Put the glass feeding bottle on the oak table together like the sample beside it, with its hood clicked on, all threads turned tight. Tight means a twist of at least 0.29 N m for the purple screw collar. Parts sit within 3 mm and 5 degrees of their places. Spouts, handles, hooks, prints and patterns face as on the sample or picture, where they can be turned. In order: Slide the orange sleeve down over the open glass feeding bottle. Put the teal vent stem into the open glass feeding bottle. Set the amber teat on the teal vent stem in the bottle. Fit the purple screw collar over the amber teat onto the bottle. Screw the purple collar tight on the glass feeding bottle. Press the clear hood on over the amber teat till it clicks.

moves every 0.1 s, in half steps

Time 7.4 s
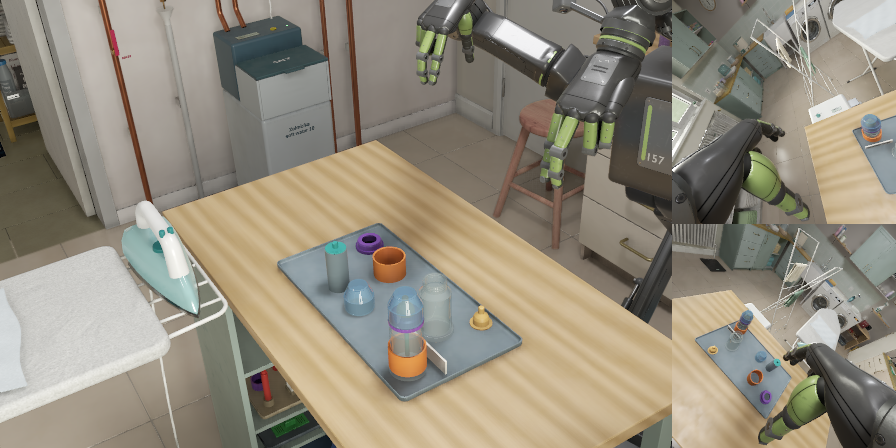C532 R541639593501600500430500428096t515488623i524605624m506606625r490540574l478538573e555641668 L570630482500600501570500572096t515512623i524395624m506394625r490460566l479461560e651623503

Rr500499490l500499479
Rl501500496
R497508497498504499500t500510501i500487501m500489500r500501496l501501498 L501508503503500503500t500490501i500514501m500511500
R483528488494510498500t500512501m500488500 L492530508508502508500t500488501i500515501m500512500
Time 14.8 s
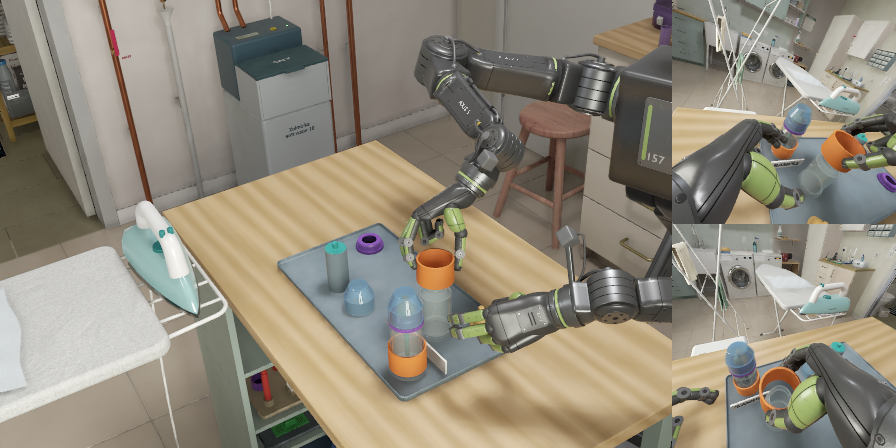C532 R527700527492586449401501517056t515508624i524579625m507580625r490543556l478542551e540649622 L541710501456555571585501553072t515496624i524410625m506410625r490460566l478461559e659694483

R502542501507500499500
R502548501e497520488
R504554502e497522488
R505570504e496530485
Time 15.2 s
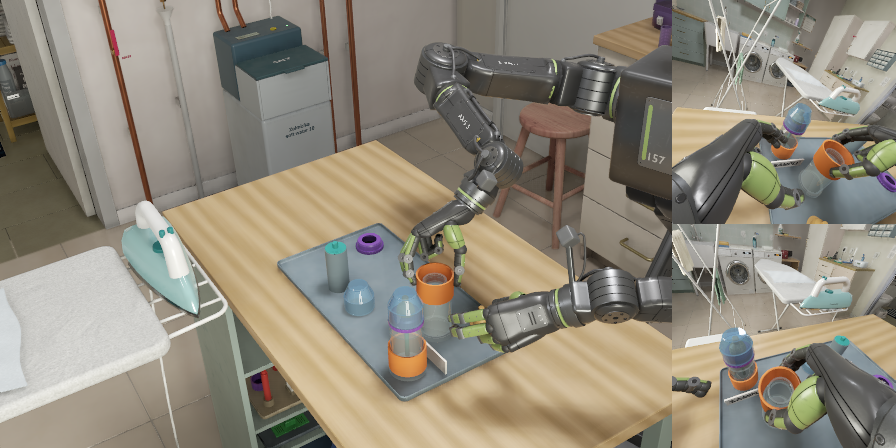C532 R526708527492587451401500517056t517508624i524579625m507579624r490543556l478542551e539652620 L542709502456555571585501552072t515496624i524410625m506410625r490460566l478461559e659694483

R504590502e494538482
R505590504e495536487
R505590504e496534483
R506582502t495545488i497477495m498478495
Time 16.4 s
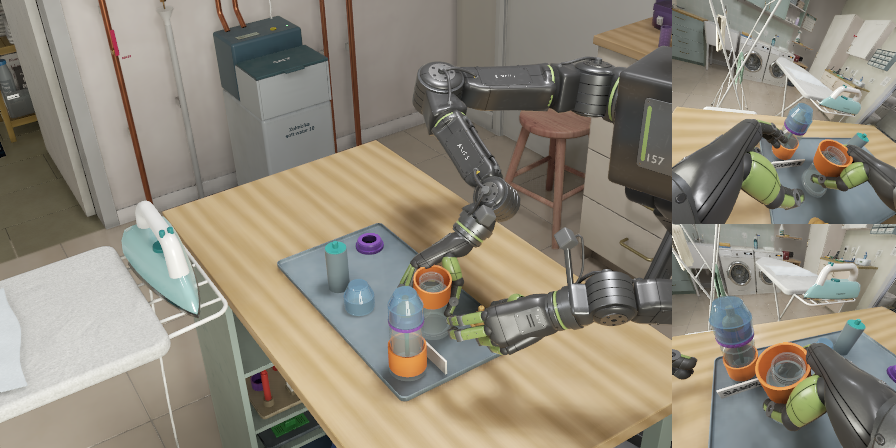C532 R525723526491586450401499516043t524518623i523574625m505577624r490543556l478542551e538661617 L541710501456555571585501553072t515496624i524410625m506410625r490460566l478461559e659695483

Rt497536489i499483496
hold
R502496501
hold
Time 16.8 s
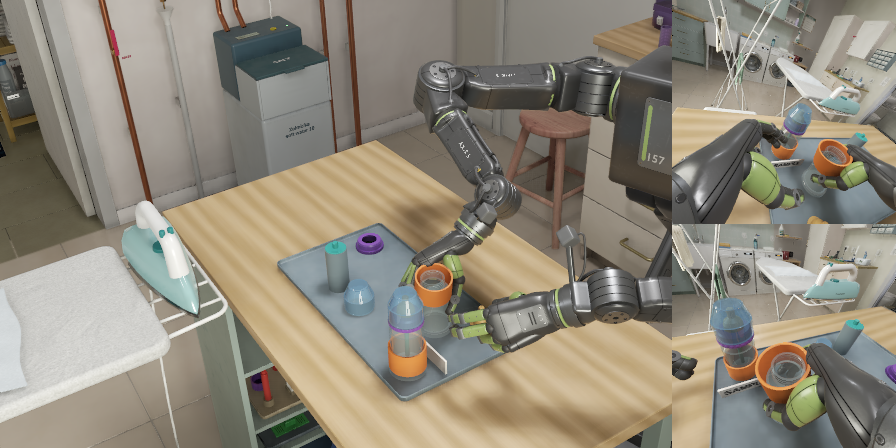C532 R526722526491586449401499516043t524518623i524574625m505577624r490543556l478542551e538660617 L542709501456555571585501553072t515496624i524410625m506410625r490460566l478461559e659694483

hold
hold
R504498502497500501500t498536489i498483496e501496498
R504500502495500502500
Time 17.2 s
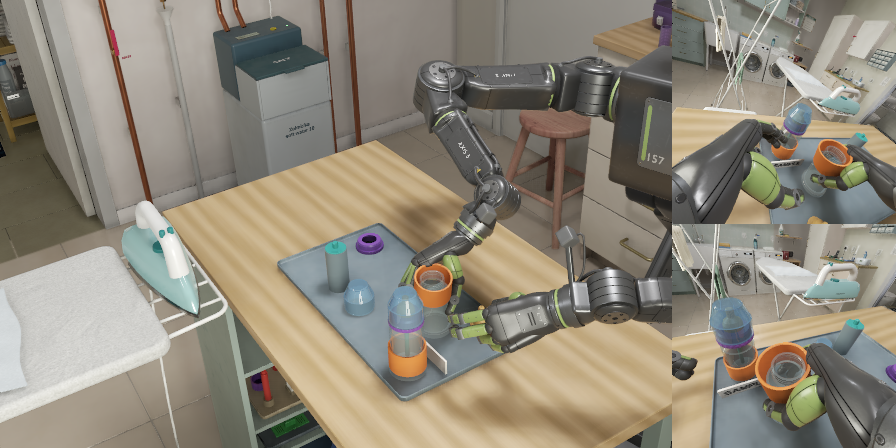C532 R526723526491585449401499516043t524518623i523574625m505577624r490543556l478542551e538660617 L541710501456555571585501552072t515496624i524410625m506410625r490460566l478461559e659694483

R504502502494500504500
R503504503494500504500
R504502502495500502500
R504500502497500503500
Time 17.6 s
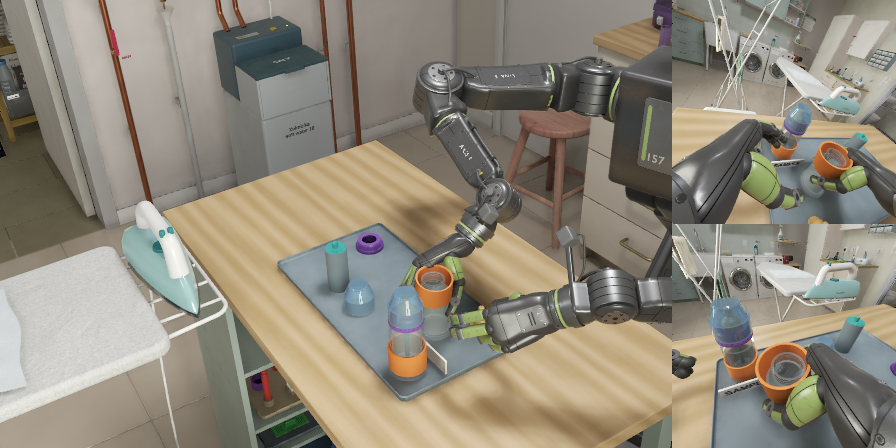C532 R526724526489583445401498516043t525518623i523574625m505577624r490543556l478542551e538661618 L541710501456555571585501553072t515496624i524410625m506410625r490460566l478461559e659694483

R502500501t499536489
hold
hold
hold
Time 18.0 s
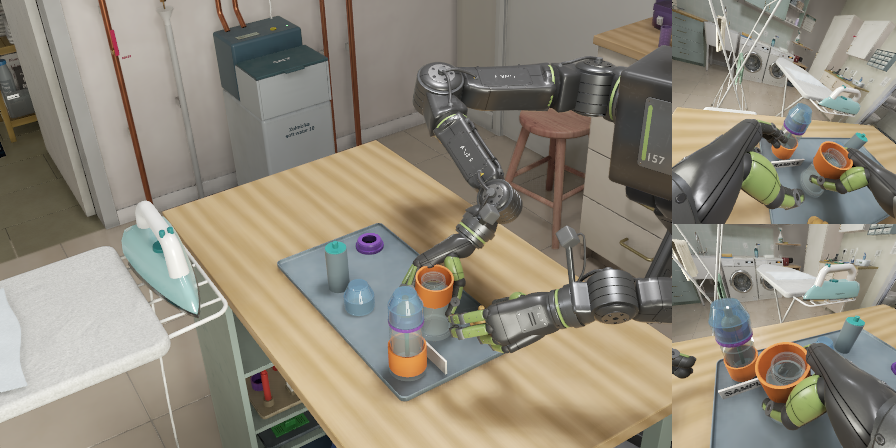C532 R526724526488582445401496516043t526518623i523574625m505577624r490543556l478542551e538662618 L541710501456555571585501553072t515496624i524410625m506410625r490460566l478461559e659694483

R502498501t498519496i499491498m500490498
R502496501t499500500i500499500m500499500
Rt500498500i500502500m500502500
Rt500496500i500504500m500504500
Rt497490500i500511500m500511500r500499502l500499501
R504496502t493479500i500520500m501520501r500497503l501498505
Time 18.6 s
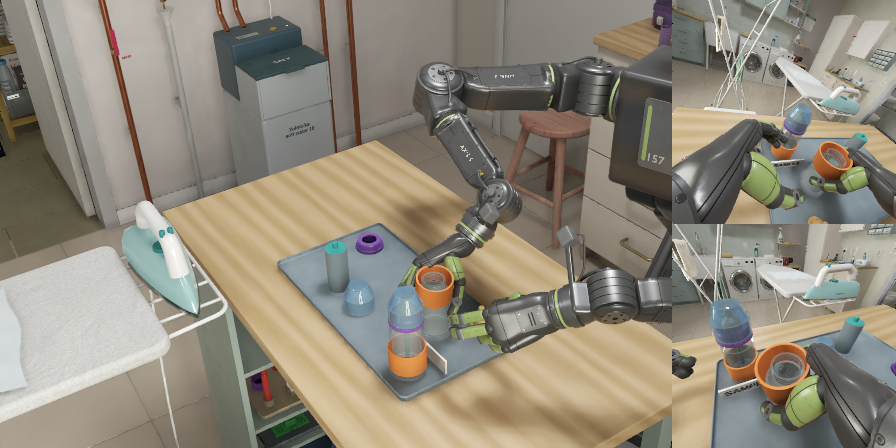C532 R526723526488582445401497516053t525512624i523579625m505582624r490542556l478542551e538661618 L541710501456555571585501553072t515496624i524410625m506410625r490460566l478461559e659694483

R503496503t491483500i501516500m501514501r500498506l500499503
Rt493491500m501506500r500499504l501499506
R503496503t496500500l501499504
Rm501499500r500500502
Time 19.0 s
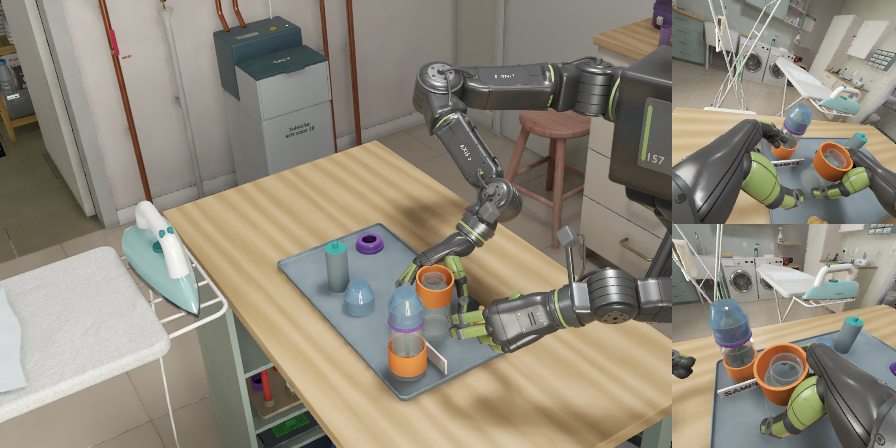C532 R526723527488582445401497516083t517497624i524595625m506595625r490540562l479540557e538661619 L541710501456555571585501553072t515496624i524410625m506410625r490460566l478461559e659694483

R503494503r500500502l500500502
R503492503t499501500r500500502l500500502
R502492501r500500502
R502492501r500500502
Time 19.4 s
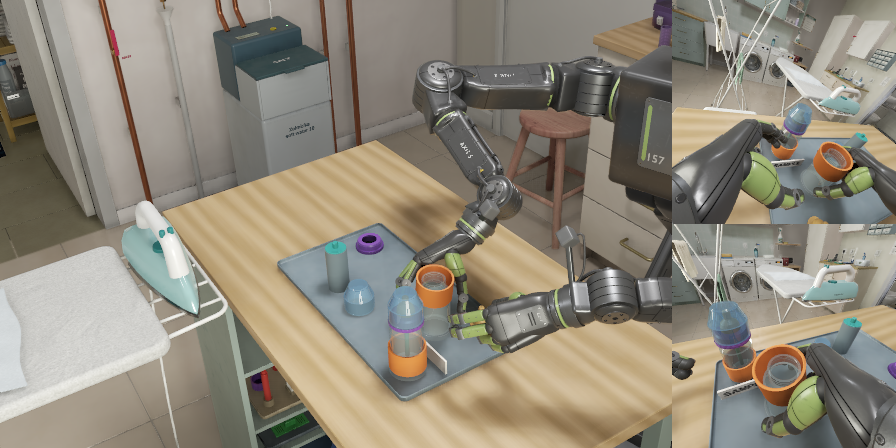C532 R526722527488582445401497516082t516498624i524595625m506595625r490540564l478539560e538661620 L541710501456555571585501553072t515496624i524410625m506410625r490460566l478461559e659694483

R503492499r500500502
R503492499
R502494501
hold
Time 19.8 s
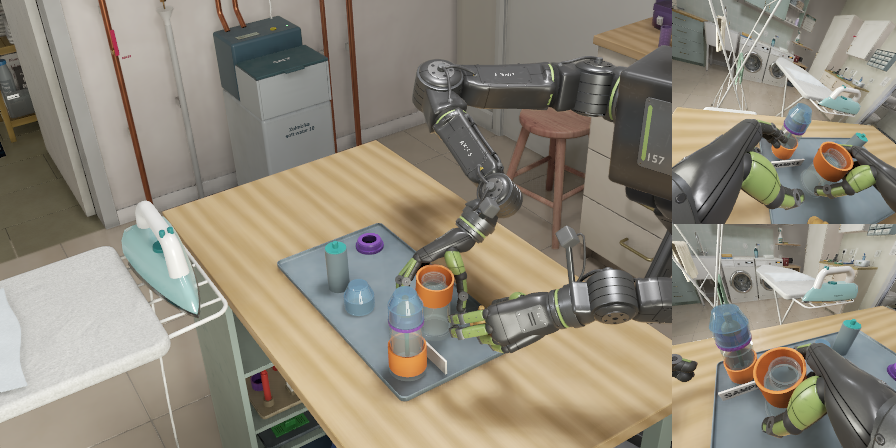C532 R526721527488582445401497516082t515498624i524595625m506595625r490540566l479539560e538660620 L541710501456555571585501553072t515496624i524410625m506410625r490460566l478461559e659694483

hold
hold
hold
R504484500504500502500t500502500i500498500m500498500
R504470500510500502500
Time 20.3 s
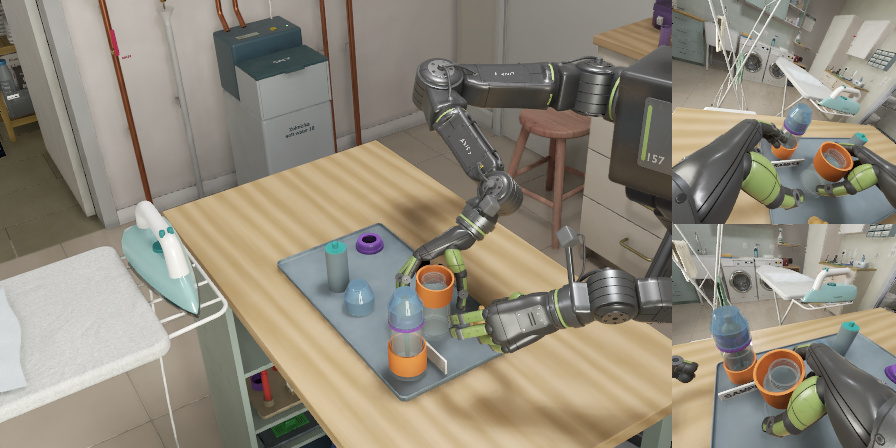C532 R526719527488583446401496516080t515499624i524594625m506594625r490540566l479539560e538660620 L541710501456555571585501553072t515496624i524410625m506410625r490460566l478461559e659694483

R505462498514500502500e506468485
R503462497514502502500
R504464500514502502500
R504466500513500501500
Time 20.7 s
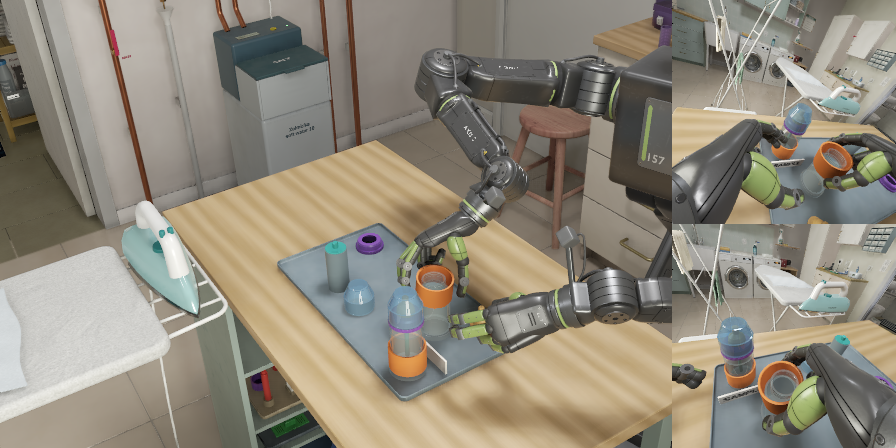C532 R526712527486589456402493516078t515500624i524593625m506593625r490540566l479539560e539654617 L542710501456555571585501553072t515496624i524410625m506410625r490460566l478461559e659694483

R503472499510500502500
R503478499507500503500
R504488500
R502494501502500501500
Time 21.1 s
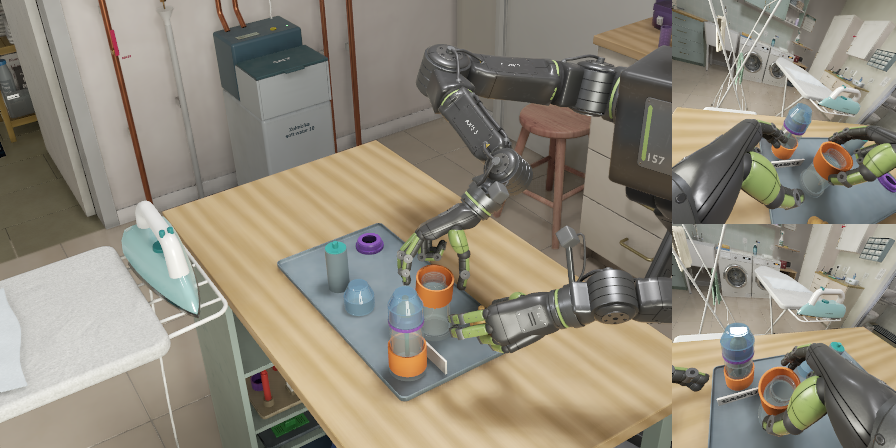C532 R527709527485590460402491516078t515500624i524593625m506593625r490540566l479539560e540651615 L541710501456555571585501553072t515496624i524410625m506410625r490460566l478461559e659694483

hold
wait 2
Rt500507500i500494500m500495500
R502500501501500498500
Rt500507500i500494500m500495500
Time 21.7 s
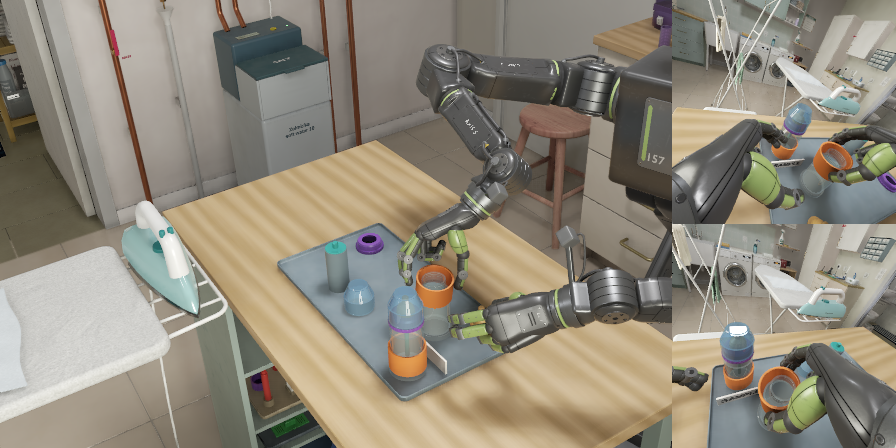C532 R527709527486591461402492516068t516506624i524588625m506589625r490540566l479539560e540651615 L541710501456555571585501553072t515496624i524410625m506410625r490460566l478461559e659694483

Rt499506500i500494500m500495500
Rt499501500i500494500m500495500
Ri500494500m500495500
Ri500500501m500495500
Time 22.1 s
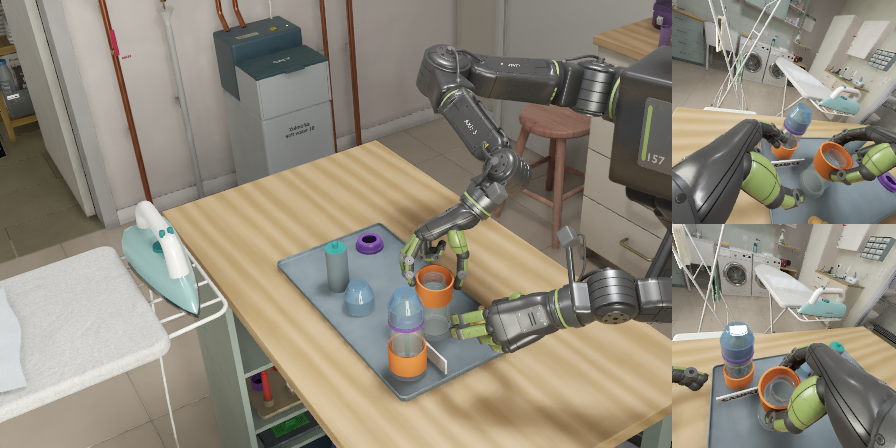C532 R527709527486591461402492516061t515506624i524583625m506583625r490540566l479539560e540651615 L541710501456555571585501553072t515496624i524410625m506410625r490460566l478461559e659694483

Ri500501500m500495500
R504498502498500499500m500499500
R503496503494500499500t501519499i499491499m500493499r500500499l500500498
R502496505490500498500t502535495i499483498m500486497r500500497
R502496505489500495500t504546488i498477496m499478494l501500497
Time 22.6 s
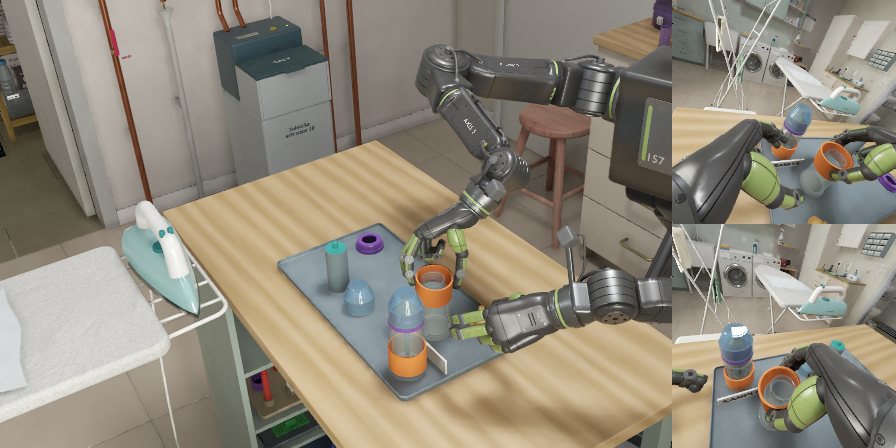C532 R526709528487589457402494516058t515509624i524582625m506582625r490540565l478539559e540652617 L541710501456555571585501553072t515496624i524410625m506410625r490460566l478461559e659694483

R499496506485500494500r500500497
R499496506485500496500t505545487i498475495m499476493r500500497l501501497
R502498505487500494500e498502519
R503498503491500496500r500500497l500500498
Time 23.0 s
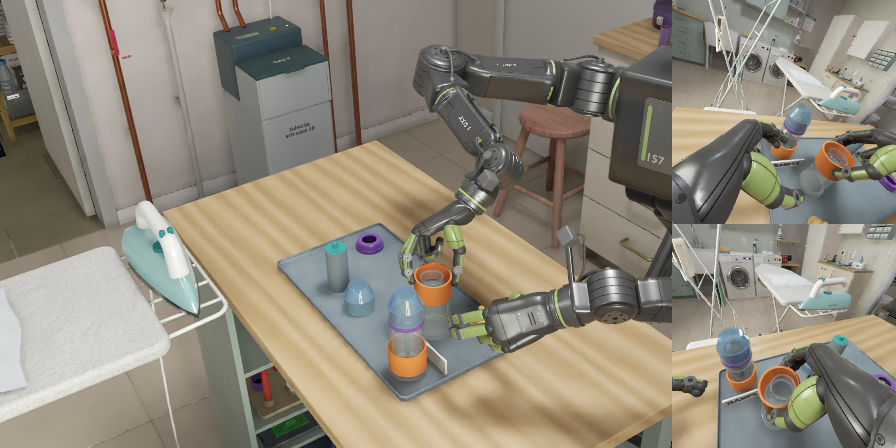C532 R526708529491585448401499517056t514511624i524582625m506582625r490540561l479540555e539653622 L541710501456555571585501553072t515496624i524410625m506410625r490460566l478461559e659694483

Rr500500497l500500498
R502498501498500499500
Rr500501498l500501498
hold
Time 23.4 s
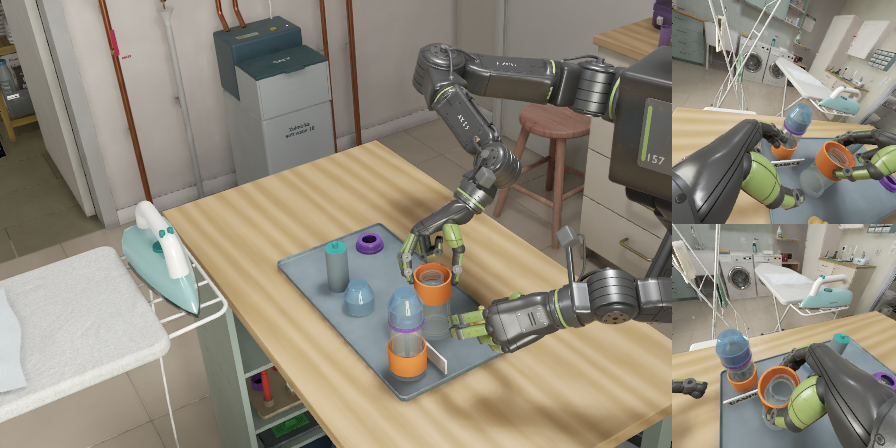C532 R526708529491584446401500517056t514511624i524582625m506582625r490541558l479541553e539653623 L541710501456555571585501553072t515496624i524410625m506410625r490460566l478461559e659694483

hold
Rr500501499l500501498
hold
hold
R504498500r499501499
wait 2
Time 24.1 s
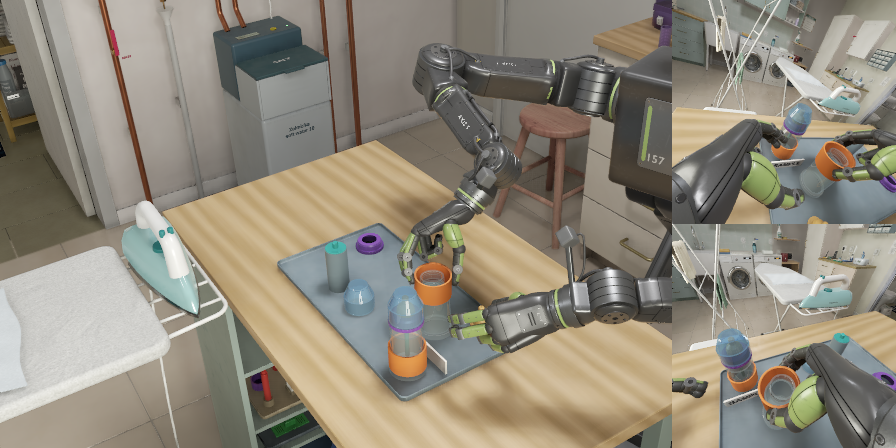C532 R526708529491584446401500517056t514511624i524582625m506582625r490542556l478542551e539653623 L541710501456555571585501553072t515496624i524410625m506410625r490460566l478461559e659694483

hold
L492510518504498502500
L482524536508496506500
L476532546512496507500
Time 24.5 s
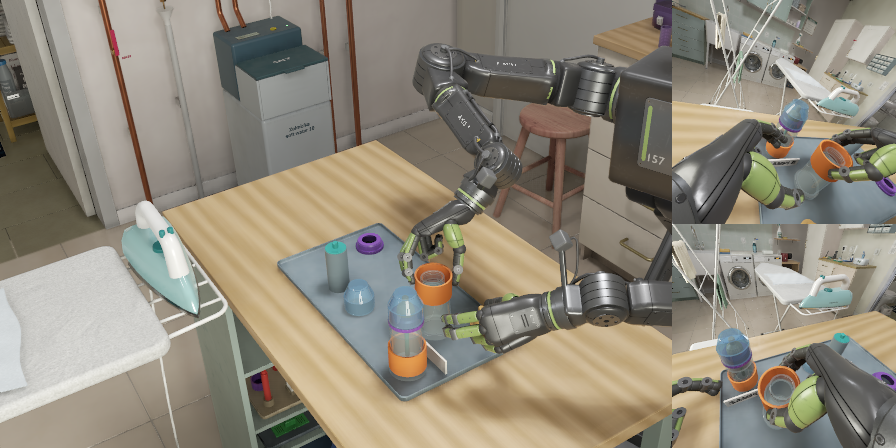C532 R526708529491584446401500517056t514511624i524582625m506582625r490542556l478542551e539653623 L538713506453551572584501554072t515496624i524410625m506410625r490460566l478461559e658697485

L473534552514494508500
L471536553514494508500
L470534555511494509500
L470528555511494509500
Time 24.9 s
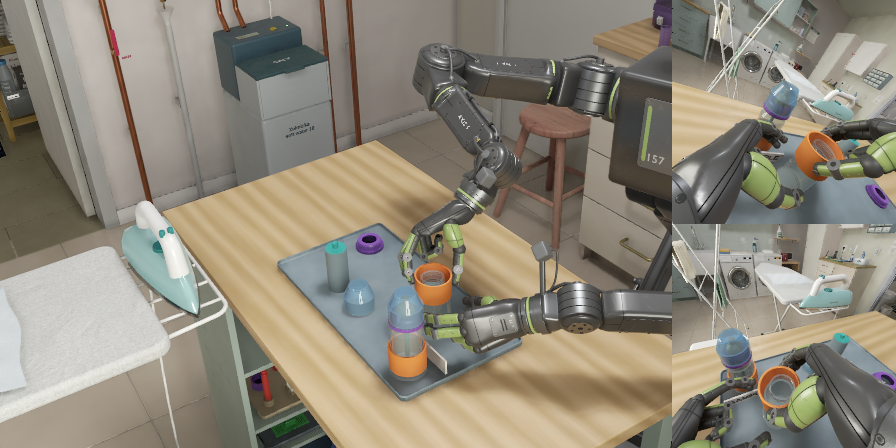C532 R526708529491584446401500517056t515511624i524582625m506582625r490542556l478542551e539653623 L531721518447541574582501557072t515496624i524410625m506410625r490460566l478461559e653704491

L472522551512494507500
L477514538511496505500
L485508524507498503500
R503498499 L495500511503498503500
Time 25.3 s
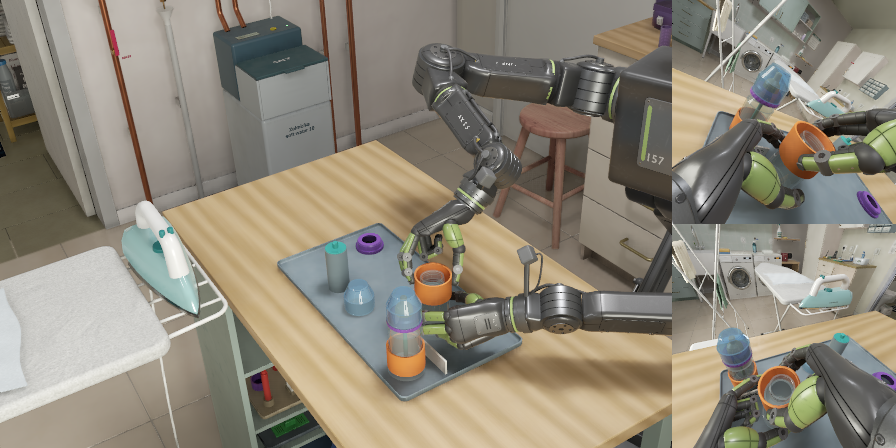C532 R526708529491584446401501517056t515511624i524582625m506582625r490542556l478542551e539653623 L526724526444534576580500559072t515496624i524410625m506410625r490460566l478461559e648708498

L501498503
hold
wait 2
L504498502t500495500i500505500m500505500
hold
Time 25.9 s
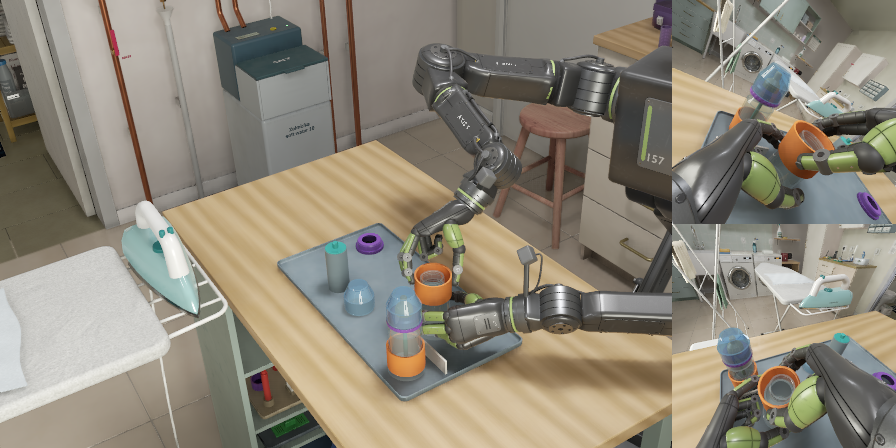C532 R526708529491584446401500517056t515510624i524582625m506582625r490542556l478542551e539653623 L526724526444534575580500560067t515494624i524412625m506412625r490460566l478461559e648709498

L504498500i500505500m500505500
Lt500496500i500505500m500505500
Rt505544487i497476495m500477494r500501499 Lt500496500i500505500m500505500
Lt500496500i500505500m500505500
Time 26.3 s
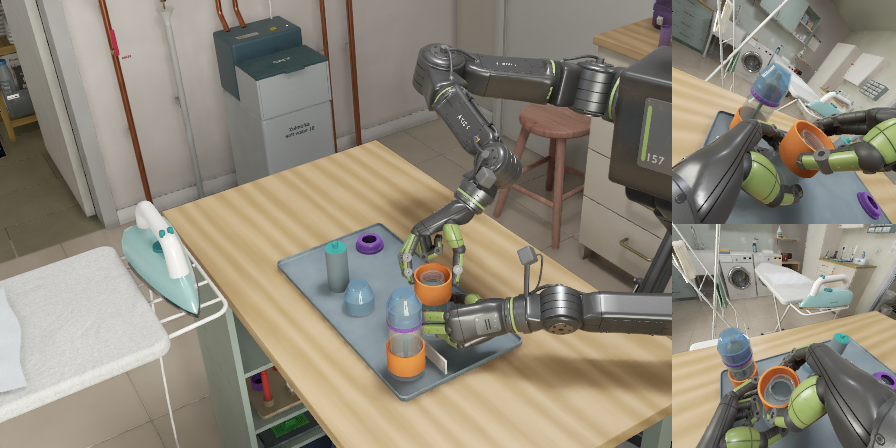C532 R526708529491584446401500517056t515511624i524582625m506582625r490543556l478542551e539653623 L526724526444534575580500560057t515490624i524419625m506418625r490460566l478461559e648709498

Lt500501500i500505500m500505500
R503496499498500499500 L504498500502500501500i500505500m500505500
R504494500496500500500 L504500500503500503500i500505500m500505500
R504492500496500500500 L504500500505500504500t500493500i500503500m500503499r500500499
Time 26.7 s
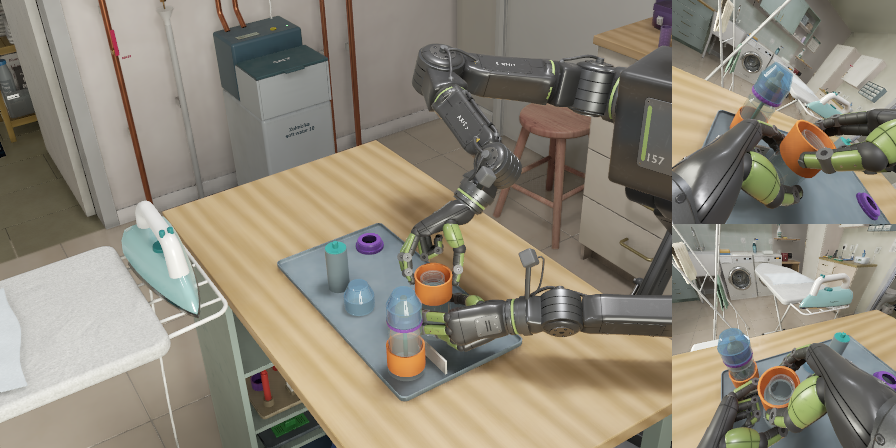C532 R526708529491583445401501517056t515510624i524582625m506582625r490543556l478542551e539654624 L526725525443532576580500560054t515492624i524423626m506423626r490460566l478461559e649710498

R504490500496500500500 L504500500505500504500t501475497i499510498m500510497r500500497l501499498
R503486497496500500500 L504500500506500502500t503460490i498517496m500516494
R504484500 L504502502504500502500t503457488i498520495m499519494r500500497l501499497
R503484499498500499500 L504502502502500501500t503456487i498523495m499522493r500500497
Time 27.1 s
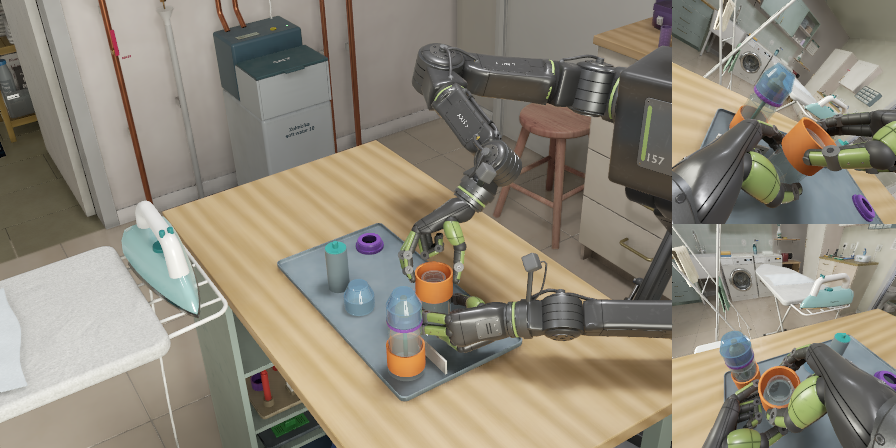C532 R527707528492582443401502517056t515511624i523582625m506582625r490543556l478542551e539654624 L526724525443528577580500560049t516488624i524424625m506424625r490460563l479460557e649711499

R503484499 Lr500500497l500500498
R502484501 Lr500500497l500500498
L504502500500500500500r500500497l500500498
R504492502
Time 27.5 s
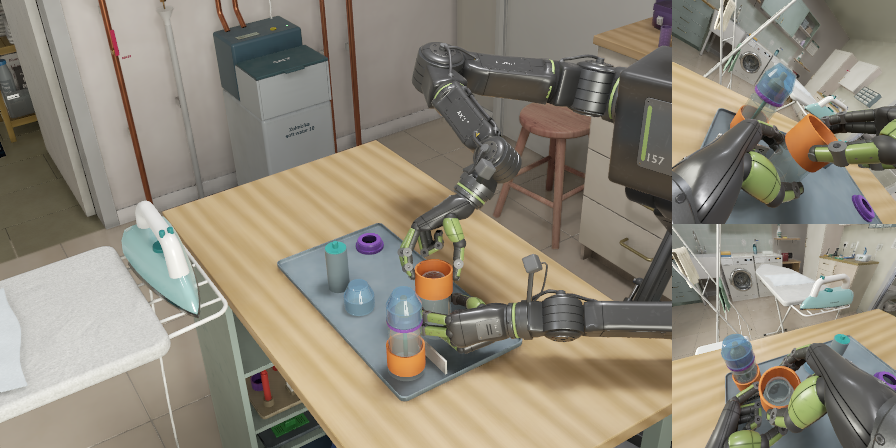C532 R527705528492582443401502517056t514510624i523582625m506582625r490543556l478542551e539653625 L526725525442527577580500560049t518488625i524424626m506425625r490460560l479460554e649712500

Lt500456486i497523494r500499497l500499498
hold
hold
Lm500521493r500499499l500499498
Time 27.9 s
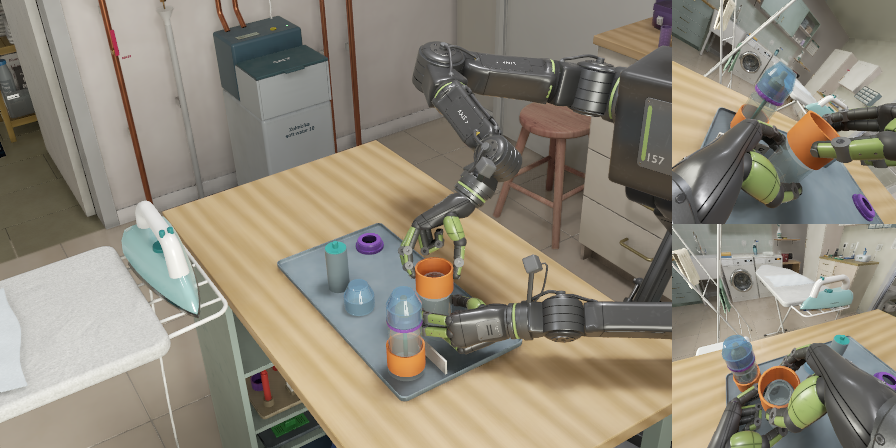C532 R527705528492582443401502517056t516510624i523582625m506581625r490543556l478542551e539653625 L527725525443528577580500560049t516488625i523424625m506424625r490459557l478459552e649712500

hold
hold
L504496502t500477496i499511498m499511497
Lt501500500i499500500m499500500r500501500l500501501
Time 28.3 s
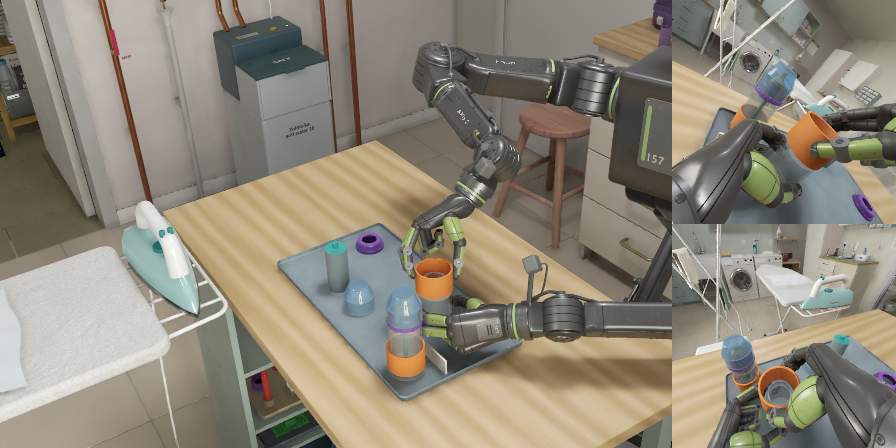C532 R527705528492582443401502517056t516510624i523582625m506581625r490543556l478542551e539653625 L527725525443528577580500560050t515489624i523424625m506424625r490458557l478458551e649712500

L506494501t501502500i500498500m500498500
L510492498t501503500i500496500m500496500l500500501
L520488485t501508499i500490500m500490500r500501502l500500502
R504498500502500501500t503544488i498476496m500478494 L530480470498500499500t500508499i500488500m500488500r500501504l501501504
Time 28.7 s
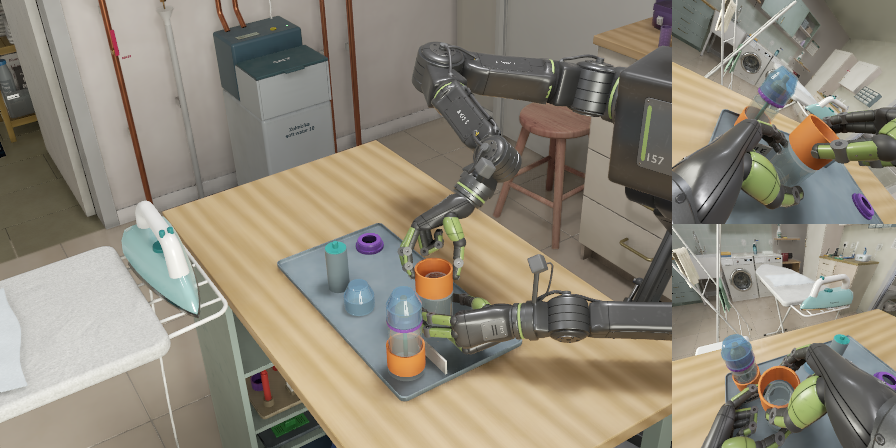C532 R527705529492582443401502517056t516510624i524582625m506581625r490543556l478542551e539653625 L529724523442528577580500560063t516495624i523417626m506417625r490460558l478459553e651712498

L538472457492500494500t500504500i500492500m500492500r500501504l500501502
R504498500502500501500 L540464452485500489500t499499500r500500506l501502503
R504498502502500501500 L539460449480500485500l501502503
R504498502504500502500 L538458453478500484500t500498500
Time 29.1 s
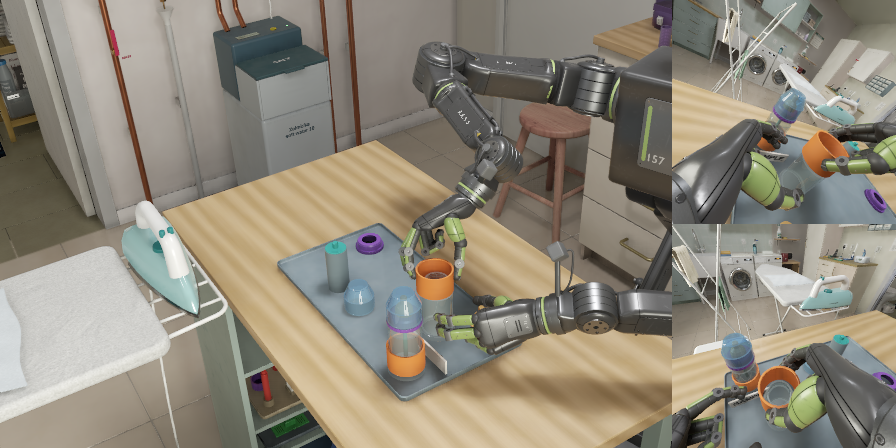C532 R527705529492583444401501517056t515510625i524582625m507582625r490543556l478542551e539653624 L537717512445542572580500560070t515496624i523411626m506411625r491460564l479462557e658704488

R504498502 L534460456480502485500r500500502l500500502
R504496502503500499500 L531464459482502486500t500499500
L523472471485500489500l500499501
L515482485492500494500l500500501
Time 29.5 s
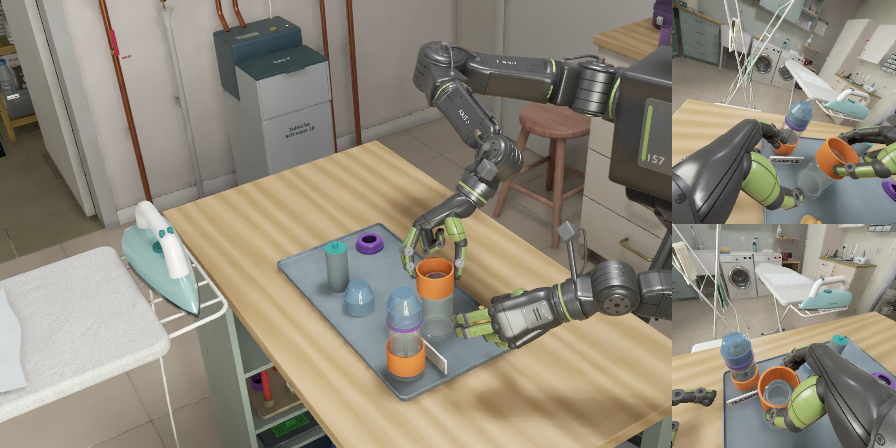C532 R527705529492584446401501517056t515510625i524582625m507582625r490543556l478542551e539652624 L543711504450555567580500560069t515495624i523411626m506411625r491460566l479461558e662694482

L507490494l500500501
hold
hold
hold
hold
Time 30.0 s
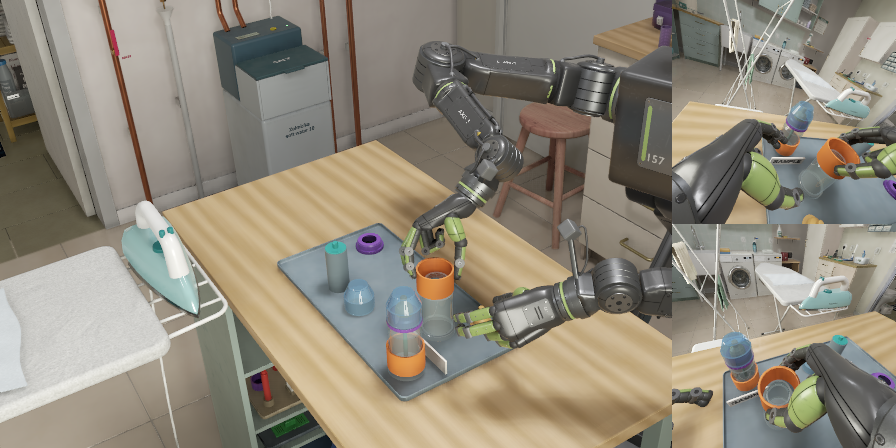C532 R527705529492584446401501517056t515510625i524582625m507582625r490543556l478542551e539652624 L543710503450556567580500560069t515495624i523411626m506411625r491460566l478461559e662693481

R506498501497500501500
R507500499
hold
R504502500
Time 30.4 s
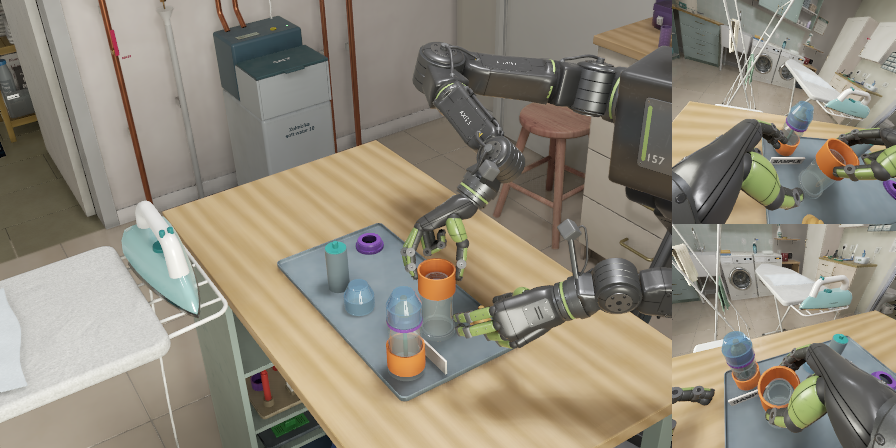C532 R528706529492583445401501517056t515510625i524582625m507582625r490543556l478542551e539653624 L543710503450555567580500560069t515495624i523411626m506411625r491460566l478461559e662693481

R504504502
R502504501
R502506501
R502508501
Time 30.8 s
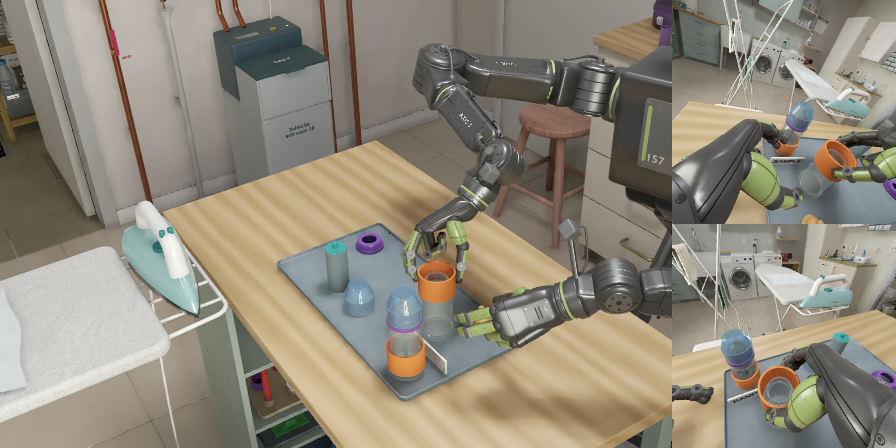C532 R528707529491583445401501517056t515510625i524582625m507582625r490543556l478542551e539654624 L543710504450555567580500560069t515495624i523411626m506411625r491460566l478461559e662693481

R504512502
R504518500 L503498499
R503518499501500498500
Rt501544487
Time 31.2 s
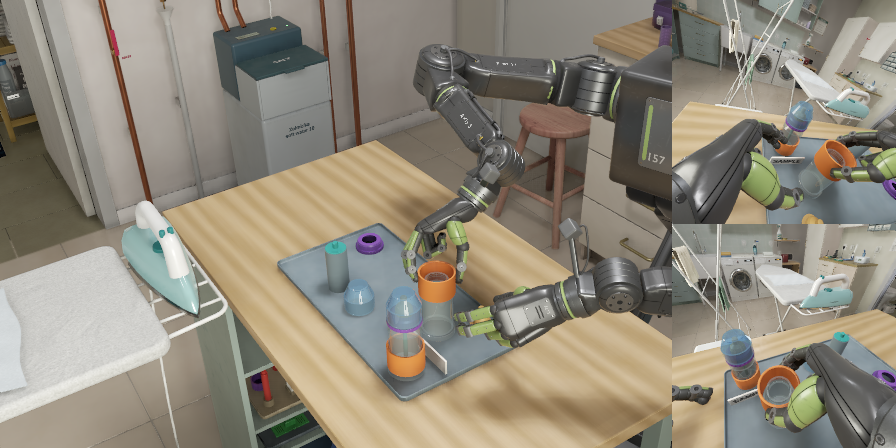C532 R528707529491582444401501517056t516510625i524582625m507581625r490543556l478542551e539654624 L543710504450555567580500560069t515495624i523411626m506411625r491460566l478461559e662693481

hold
hold
hold
R503506499503502499500 L500498500498500499500
R504498500503504499500
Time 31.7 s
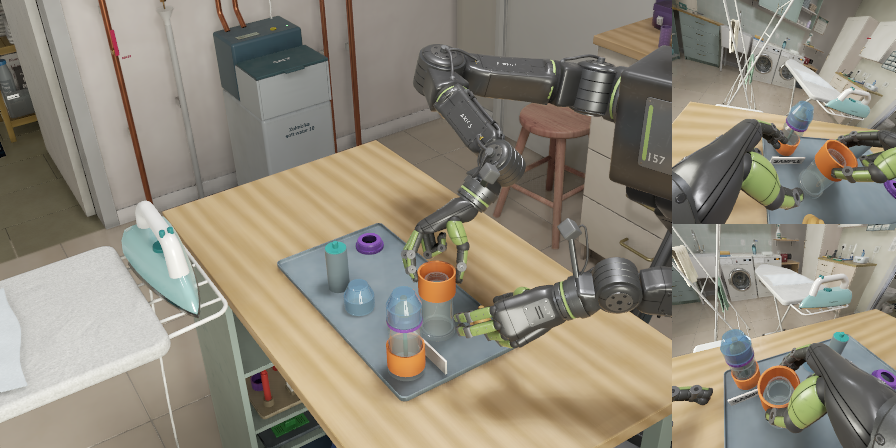C532 R528707529491583444402501518056t515510624i524582625m507582625r490543556l478542551e539654623 L543710503451556566580500560069t515495624i523411626m506411625r491460566l478461559e662693481

R504498500501512498500
R506498501500520500500e504490469
R506500501500526500500
R507500499500528500500
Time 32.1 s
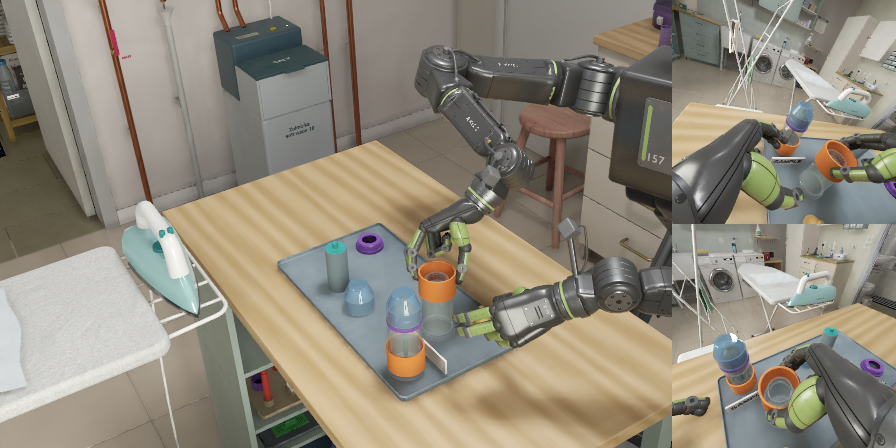C532 R528707528483583446406502533056t513510624i524581625m507582625r490543556l478542551e539653618 L543710503451556566580500560069t515495624i523411626m506411625r491460566l478461559e662693481

R505500498502528501500
R505502498502526501500t505544488
R504504500500526500500
R503506499500524500500
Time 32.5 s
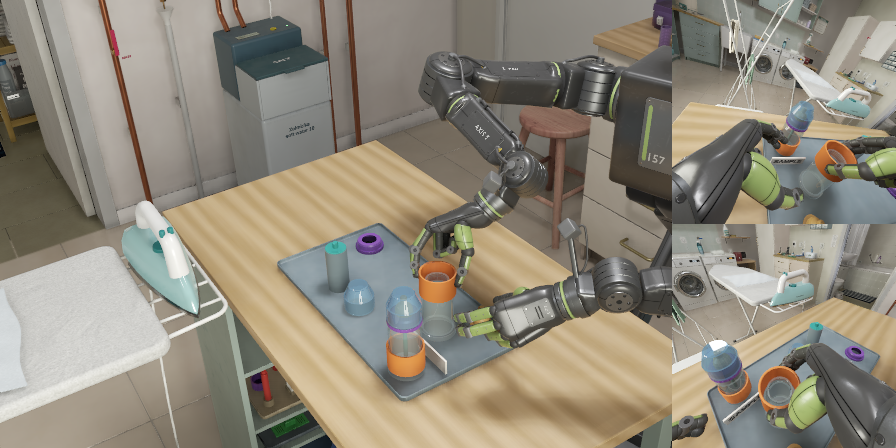C532 R528707528473583451414502550056t513510624i524581625m507582625r490543556l478542551e541653610 L543710503451556566580500560069t515495624i523411626m506411625r491460566l478461559e662693481

R503508499501518498500e507498473
R502510501501512498500e506498481
Re503502488 L502498501
R501510503t506544488
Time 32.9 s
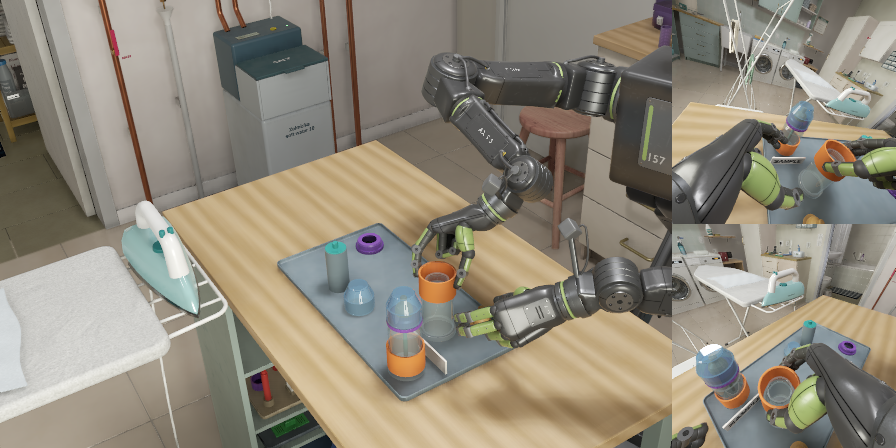C532 R528707528469583453418502557056t514510624i524581625m507582625r490543556l478542551e542652606 L543710503450556566580500560069t515495624i523411626m506411625r491460566l478461559e662693481

hold
hold
hold
R502502501
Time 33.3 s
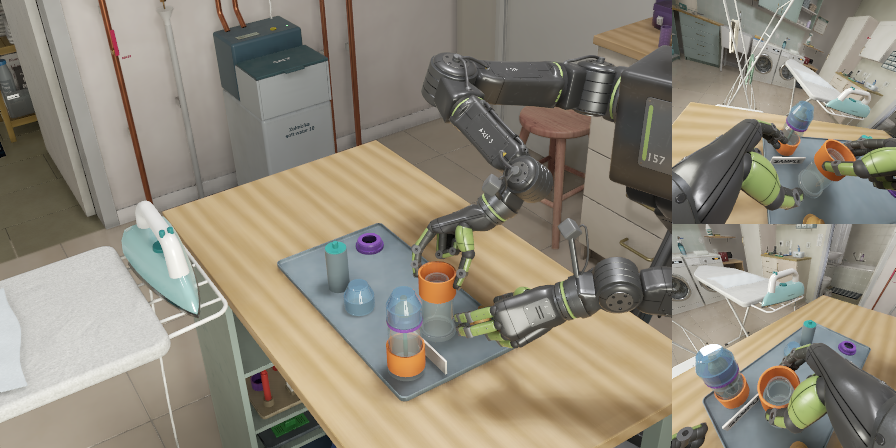C532 R528707528469583453418502557056t515510624i524581625m507581625r490543556l478542551e542652606 L543710503451556566580500560069t515495624i523411626m506411625r491460566l478461559e662693481

R502496501
R502492501500498500500
R502490501500494500500
R502488501500484500500
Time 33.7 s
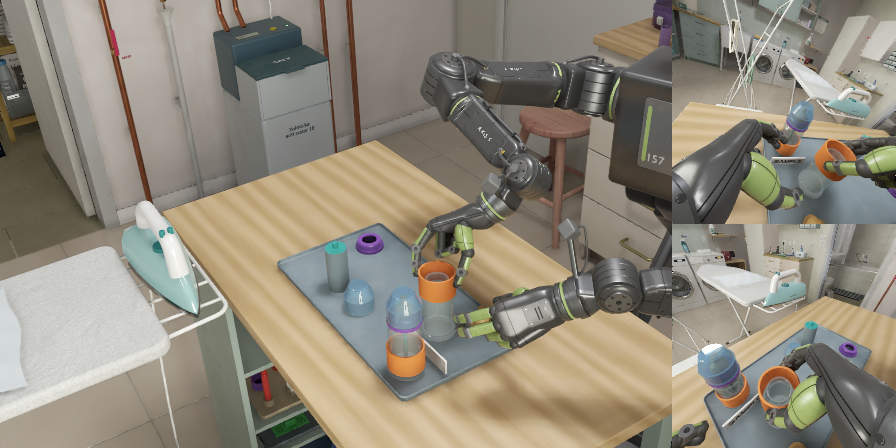C532 R528706528472583452416502553056t515510624i524581625m507581625r490543556l478542551e542652607 L543710503451556566580500560069t515495624i523411626m506411625r491460566l478461559e662693481

R502490501500476500500
R501494503500476500500
R501496503500482500500
R501496503499490502500
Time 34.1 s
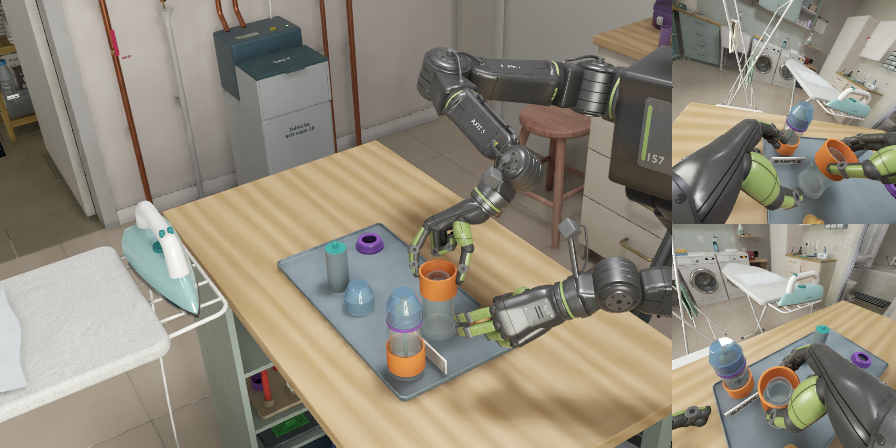C532 R529706528479583449408502540056t515510624i524581625m507581625r490543556l478542551e540652613 L543710503451556566580500560069t515495624i523411626m506411625r491460566l478461559e662693481

hold
hold
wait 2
R503500499t504545487m499478494
R502504501
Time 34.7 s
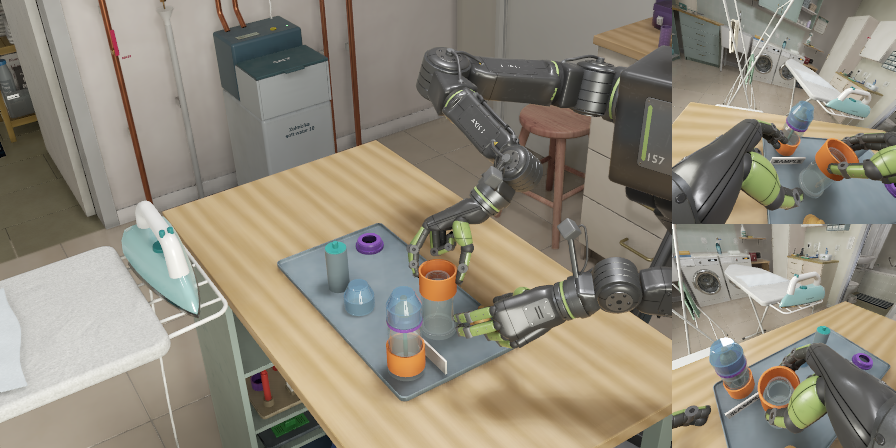C532 R528706528479583448408501539056t515510624i524581625m507581625r490543556l478542551e540652614 L543710503451556566580500560069t515495624i523411626m506411625r491460566l478461559e662693481

R502506501
R504508502
R504512502
R502520501501500498500
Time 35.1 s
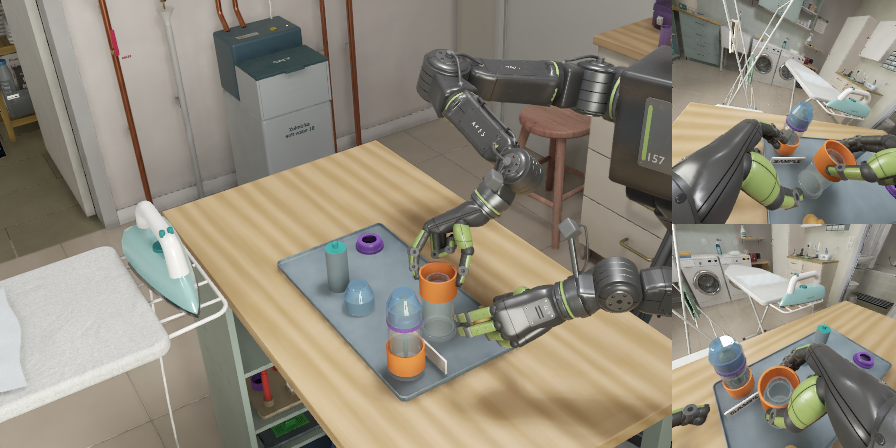C532 R529707528478582448408501539056t516510624i524581625m507581625r490543556l478542551e540653614 L543710503451556566580500560069t515495624i523411626m506411625r491460566l478461559e662693481

R502530501
R502538501504500495500
R502544501
R501546498e499510491
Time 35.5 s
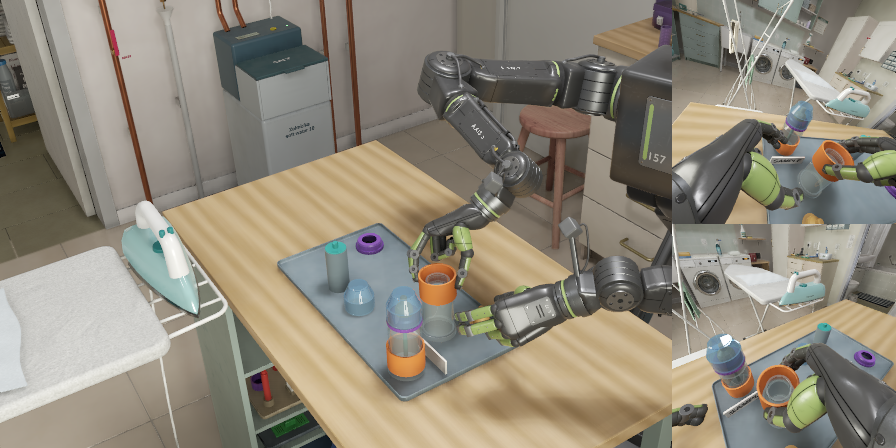C532 R528709528479582447408501539056t520511624i525582625m507581625r490543556l478542551e540655614 L544710504450556566580500560069t515495624i523411626m506411625r491460566l478461559e662693481

R503540499e500508489
R506532502
hold
hold
hold
